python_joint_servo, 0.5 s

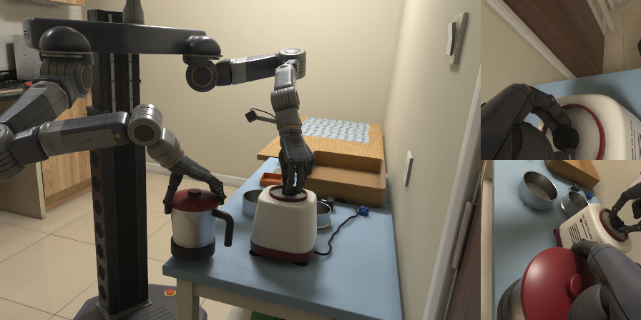R joints 44 65 -83 101 86 -70 -34, 423 -53 142, 0 0 -100, 9 100 0, 96, tips 15 -10 122, 21 120 114, 4 117 118, -13 116 116, -28 113 96. L joints 54 98 -105 102 76 -40 32, 522 178 169, 0 -1 -100, -90 43 0, 23, tips 13 -28 124, 24 -66 125, 5 -65 125, -10 -42 56, -22 -42 51. Torso joints 544. Base. Camera 1133 -525 516, -72 63 -29, 65 76 5
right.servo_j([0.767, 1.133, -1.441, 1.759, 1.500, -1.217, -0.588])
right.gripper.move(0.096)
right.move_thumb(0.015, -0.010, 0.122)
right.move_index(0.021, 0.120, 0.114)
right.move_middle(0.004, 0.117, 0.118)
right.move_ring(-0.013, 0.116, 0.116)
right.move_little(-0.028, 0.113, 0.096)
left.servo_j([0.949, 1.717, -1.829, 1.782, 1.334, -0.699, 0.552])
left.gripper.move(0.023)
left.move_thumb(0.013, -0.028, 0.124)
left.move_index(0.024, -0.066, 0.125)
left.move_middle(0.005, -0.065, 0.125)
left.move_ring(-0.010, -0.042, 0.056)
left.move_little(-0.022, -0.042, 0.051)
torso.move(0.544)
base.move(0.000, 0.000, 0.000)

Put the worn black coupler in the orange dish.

right.servo_j([0.769, 1.133, -1.440, 1.761, 1.501, -1.216, -0.589])
right.move_thumb(0.012, 0.029, 0.123)
right.move_index(0.018, 0.099, 0.120)
right.move_middle(0.005, 0.098, 0.121)
right.move_ring(-0.011, 0.107, 0.119)
right.move_little(-0.028, 0.114, 0.095)
left.servo_j([0.699, 1.674, -1.793, 1.816, 0.955, -1.331, 1.654])
left.gripper.move(0.007)
left.move_thumb(0.020, -0.059, 0.112)
left.move_index(0.021, -0.048, 0.119)
left.move_middle(0.006, -0.051, 0.119)
left.move_ring(-0.011, -0.043, 0.056)
left.move_little(-0.021, -0.041, 0.051)
torso.move(0.545)
